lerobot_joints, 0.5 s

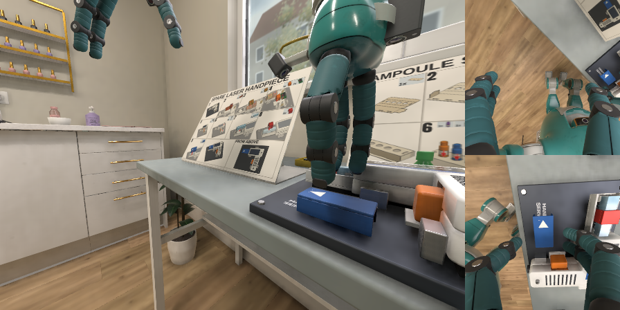R joints 142 61 -81 135 111 -82 143, 343 -70 70, -1 0 -100, 78 -63 -1, 61, tips 0 -40 145, 12 38 147, -12 39 147. L joints 144 81 -60 114 -55 113 -15, 407 205 241, 0 0 -100, 0 -100 0, 126, tips 0 75 145, 12 -74 147, -12 -74 147. Torso joints 230. Base. Camera 175 13 96, 98 14 -12, 14 -99 0
{"right_j1.pos": 142.4, "right_j2.pos": 60.7, "right_j3.pos": -80.6, "right_j4.pos": 134.9, "right_j5.pos": 110.7, "right_j6.pos": -82.3, "right_j7.pos": 142.6, "right_grip.pos": 49, "right_thumb_x.pos": 0.0, "right_thumb_y.pos": -39.6, "right_thumb_z.pos": 145.2, "right_index_x.pos": 11.5, "right_index_y.pos": 38.4, "right_index_z.pos": 146.6, "right_middle_x.pos": -11.5, "right_middle_y.pos": 38.8, "right_middle_z.pos": 146.6, "left_j1.pos": 143.5, "left_j2.pos": 81.2, "left_j3.pos": -60.4, "left_j4.pos": 114.0, "left_j5.pos": -54.6, "left_j6.pos": 113.1, "left_j7.pos": -15.0, "left_grip.pos": 100, "left_thumb_x.pos": 0.0, "left_thumb_y.pos": 75.1, "left_thumb_z.pos": 145.4, "left_index_x.pos": 11.5, "left_index_y.pos": -74.1, "left_index_z.pos": 146.5, "left_middle_x.pos": -11.5, "left_middle_y.pos": -74.1, "left_middle_z.pos": 146.5, "t1.pos": 229.7, "forward.pos": 0.0, "left.pos": 0.0, "turn_left.pos": 0.0}

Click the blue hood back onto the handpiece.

{"right_j1.pos": 138.9, "right_j2.pos": 59.6, "right_j3.pos": -83.1, "right_j4.pos": 136.1, "right_j5.pos": 105.1, "right_j6.pos": -80.2, "right_j7.pos": 144.0, "right_grip.pos": 36, "right_thumb_x.pos": 0.0, "right_thumb_y.pos": -31.0, "right_thumb_z.pos": 145.2, "right_index_x.pos": 11.5, "right_index_y.pos": 29.9, "right_index_z.pos": 146.7, "right_middle_x.pos": -11.5, "right_middle_y.pos": 30.3, "right_middle_z.pos": 146.7, "left_j1.pos": 143.5, "left_j2.pos": 81.2, "left_j3.pos": -60.4, "left_j4.pos": 114.0, "left_j5.pos": -54.6, "left_j6.pos": 113.1, "left_j7.pos": -15.0, "left_grip.pos": 100, "left_thumb_x.pos": 0.0, "left_thumb_y.pos": 75.1, "left_thumb_z.pos": 145.4, "left_index_x.pos": 11.5, "left_index_y.pos": -74.1, "left_index_z.pos": 146.5, "left_middle_x.pos": -11.5, "left_middle_y.pos": -74.1, "left_middle_z.pos": 146.5, "t1.pos": 229.7, "forward.pos": -0.1, "left.pos": 0.1, "turn_left.pos": 0.0}
